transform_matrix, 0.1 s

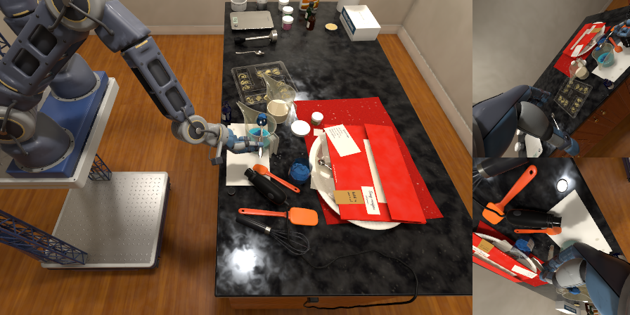R 826 -135 154, 100 6 -4, -6 29 -96, 0, tips 13 33 104, 20 43 106, 6 44 104, -8 37 47. L 591 276 386, 0 0 -100, -100 0 0, 81, tips 13 10 103, 18 -89 104, 3 -89 105, -11 -90 102. Camera 757 -575 760, 0 55 -84, 100 -1 0
right matrix: 0.041 -0.055 0.998 0.826 -0.956 0.288 0.055 -0.135 -0.290 -0.956 -0.041 0.154; gripper: 0.000; thumb: 0.013 0.033 0.104; index: 0.020 0.043 0.106; middle: 0.006 0.044 0.104; ring: -0.008 0.037 0.047
left matrix: 0.000 -1.000 -0.002 0.591 -1.000 0.000 0.000 0.276 0.000 0.002 -1.000 0.386; gripper: 0.081; thumb: 0.013 0.010 0.103; index: 0.018 -0.089 0.104; middle: 0.003 -0.089 0.105; ring: -0.011 -0.090 0.102

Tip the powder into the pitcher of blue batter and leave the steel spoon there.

right matrix: 0.047 -0.066 0.997 0.827 -0.988 0.142 0.056 -0.130 -0.146 -0.988 -0.059 0.159; gripper: 0.001; thumb: 0.016 0.045 0.100; index: 0.019 0.042 0.104; middle: 0.004 0.038 0.100
left matrix: 0.000 -1.000 -0.001 0.591 -1.000 0.000 0.000 0.276 0.000 0.001 -1.000 0.386
